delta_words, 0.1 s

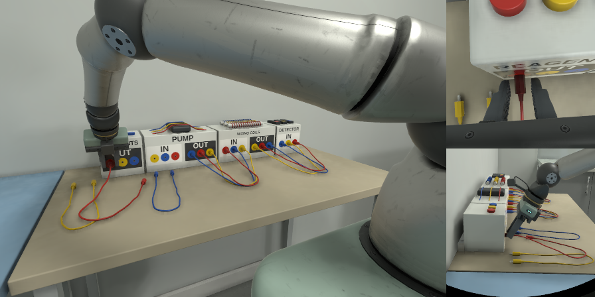R -351 231 706, -21 87 45, 91 0 42, 26. Camera 1072, 0 25 97, 100 -1 0

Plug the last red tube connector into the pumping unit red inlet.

R right 1 up 5 near 3 tipaway 0
